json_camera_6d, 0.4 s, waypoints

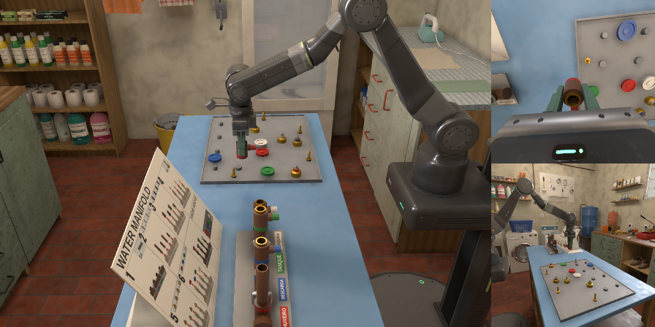R -11 -46 1316, 3 85 53, 1 -53 85, 34. Base. Camera 791, -3 -85 -52
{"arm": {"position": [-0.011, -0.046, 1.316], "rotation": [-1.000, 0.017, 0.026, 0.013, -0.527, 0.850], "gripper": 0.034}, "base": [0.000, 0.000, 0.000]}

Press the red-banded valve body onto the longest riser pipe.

{"arm": {"position": [-0.002, -0.006, 1.174], "rotation": [-0.999, 0.019, 0.027, 0.013, -0.523, 0.852], "gripper": 0.001}, "base": [0.000, 0.000, 0.000]}
